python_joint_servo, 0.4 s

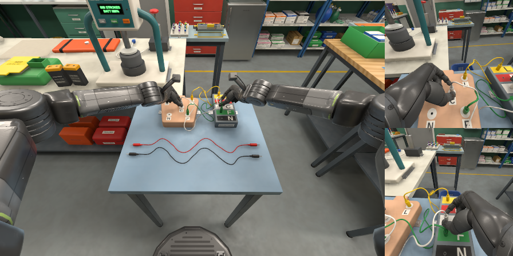R joints 87 37 -107 80 -126 29 -84, 644 -136 72, 15 54 -83, 96 -27 0, 7, tips 15 31 124, 18 61 126, 7 45 63, -10 43 56, -22 42 51. L joints 85 28 -104 80 44 -36 106, 641 56 74, 17 -52 -84, -97 -26 -4, 8, tips 14 -31 124, 15 -64 126, 7 -45 65, -10 -41 59, -22 -41 52. Torso joints 349. Base. Head 0 49. Camera 76 0 557, 65 0 -76, 0 -100 0
right.servo_j([1.516, 0.644, -1.869, 1.388, -2.194, 0.499, -1.463])
right.gripper.move(0.007)
right.move_thumb(0.015, 0.031, 0.124)
right.move_index(0.018, 0.061, 0.126)
right.move_middle(0.007, 0.045, 0.063)
right.move_ring(-0.010, 0.043, 0.056)
right.move_little(-0.022, 0.042, 0.051)
left.servo_j([1.478, 0.489, -1.808, 1.389, 0.760, -0.636, 1.852])
left.gripper.move(0.008)
left.move_thumb(0.014, -0.031, 0.124)
left.move_index(0.015, -0.064, 0.126)
left.move_middle(0.007, -0.045, 0.065)
left.move_ring(-0.010, -0.041, 0.059)
left.move_little(-0.022, -0.041, 0.052)
torso.move(0.349)
base.move(0.000, 0.000, 0.000)
head.move(0.000, 0.857)

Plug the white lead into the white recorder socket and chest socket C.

right.servo_j([1.515, 0.638, -1.868, 1.382, -2.192, 0.499, -1.464])
right.gripper.move(0.008)
right.move_thumb(0.015, 0.029, 0.124)
right.move_index(0.016, 0.063, 0.126)
right.move_middle(0.007, 0.043, 0.073)
right.move_ring(-0.010, 0.041, 0.064)
right.move_little(-0.021, 0.039, 0.058)
left.move_thumb(0.015, -0.030, 0.124)
left.move_index(0.015, -0.063, 0.125)
left.move_middle(0.007, -0.043, 0.073)
left.move_ring(-0.010, -0.040, 0.065)
left.move_little(-0.021, -0.040, 0.058)
head.move(-0.002, 0.855)
